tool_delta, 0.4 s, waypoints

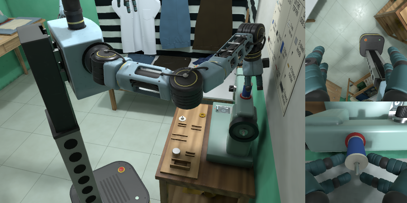R 349 519 751, 22 97 -3, 26 -3 96, 31, tips 19 -23 109, 19 24 109, -19 14 106, -19 -16 106. L -153 344 1308, 0 100 0, 48 0 -88, 112, tips 19 66 131, 19 -66 131, -19 -66 131, -19 66 131. Base. Camera 819, -3 59 80, 100 5 0

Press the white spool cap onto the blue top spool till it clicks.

R504501480500500500508t500495504i500504503m500513506r500490505 L500500500500500500500
